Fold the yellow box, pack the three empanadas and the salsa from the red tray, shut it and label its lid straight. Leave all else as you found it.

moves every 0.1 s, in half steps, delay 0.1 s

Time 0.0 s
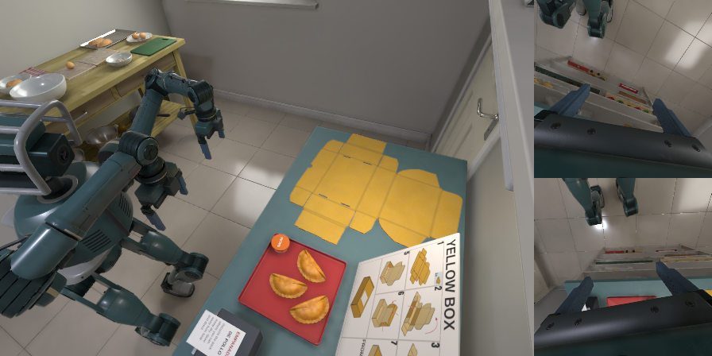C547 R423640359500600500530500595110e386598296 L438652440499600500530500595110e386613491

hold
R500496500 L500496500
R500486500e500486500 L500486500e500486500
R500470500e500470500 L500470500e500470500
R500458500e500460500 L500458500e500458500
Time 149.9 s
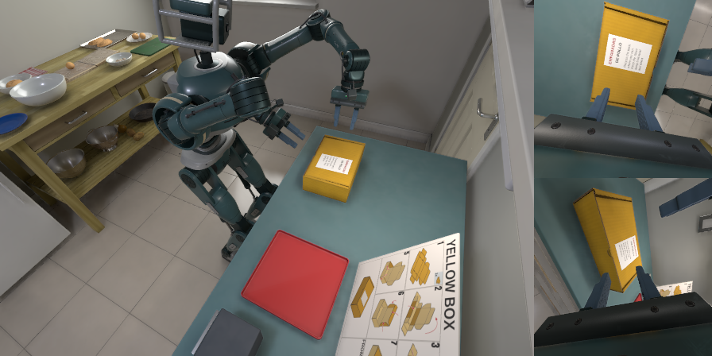C547 R516654440576553463547415477045e481582399 L554641444491598481410500544046e541586527

hold
hold
hold
hold
hold
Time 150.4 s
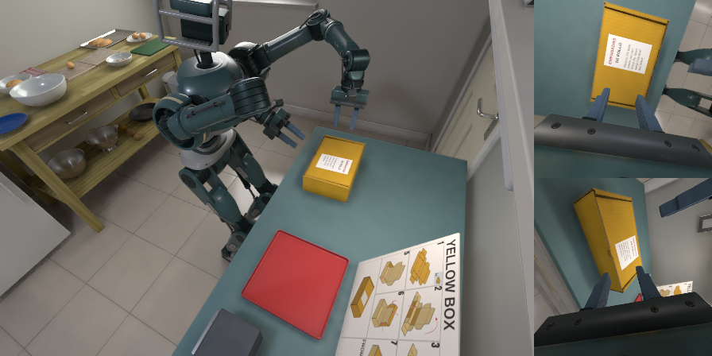C547 R516654440576553463547415477045e481582399 L554641444491598481410500544046e541586527

done
